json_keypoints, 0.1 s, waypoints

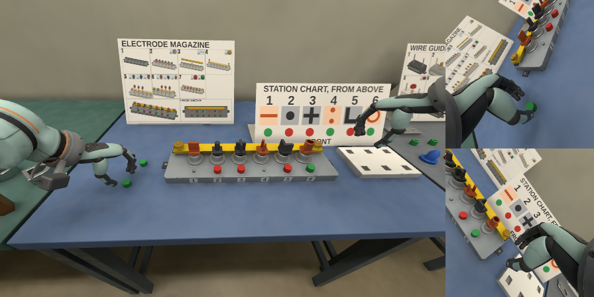R 563 -351 138, 0 0 -100, 98 21 0, 31, tips 12 17 105, 18 61 105, 4 61 105. L 552 219 41, 0 0 -100, -86 51 0, 32, tips 13 -17 104, 18 -62 105, 4 -61 105. Base. Head -3 18. Camera 292 -5 344, 76 -5 -65, -5 -100 2
{"right": {"points": [562.8, -350.7, 258.4, 537.8, -355.9, 138.4, 587.9, -345.3, 138.4], "thumb": [12.1, 17.4, 104.9], "index": [17.8, 60.9, 105.4], "middle": [3.5, 61.3, 105.4]}, "left": {"points": [552.4, 218.2, 160.7, 529.8, 231.9, 40.8, 574.5, 205.4, 40.6], "thumb": [12.7, -16.9, 103.9], "index": [17.8, -61.7, 105.1], "middle": [3.8, -61.3, 104.9]}, "base": [0.0, 0.0, 0.000], "head": [-0.052, 0.314]}

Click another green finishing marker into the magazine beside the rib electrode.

{"right": {"points": [562.9, -350.3, 258.2, 537.8, -356.1, 138.2, 588.0, -344.8, 138.2], "thumb": [12.1, 17.3, 104.9], "index": [17.5, 60.9, 106.3], "middle": [3.2, 61.5, 105.7]}, "left": {"points": [552.4, 218.0, 156.2, 529.9, 231.6, 36.4, 574.4, 205.3, 36.1], "thumb": [12.9, -16.8, 103.9], "index": [17.3, -61.9, 104.9], "middle": [3.9, -61.3, 104.9]}, "base": [-0.1, -0.4, 0.000], "head": [-0.053, 0.318]}
